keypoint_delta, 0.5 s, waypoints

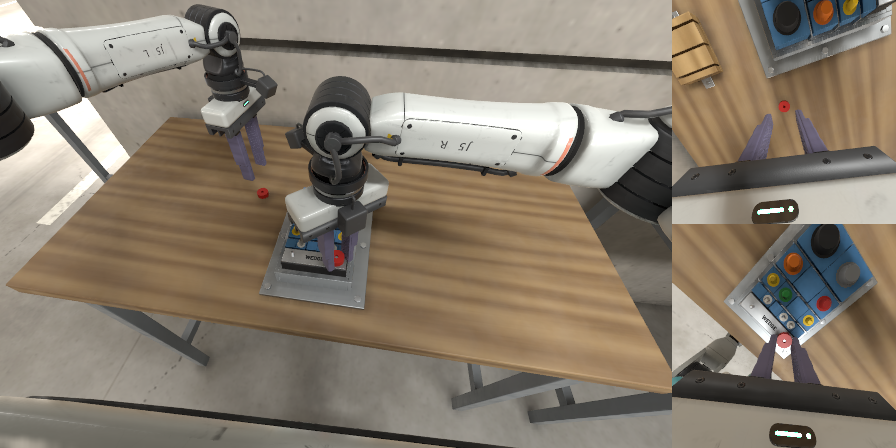R 3 404 248, 0 100 0, 86 0 51, 26. L -184 400 482, 1 100 0, -32 0 -95, 43. Base. Head 5 52. Camera 491, 0 78 62, 100 0 0

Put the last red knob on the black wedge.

R495500500508500544493500456 L500500500 B500500500
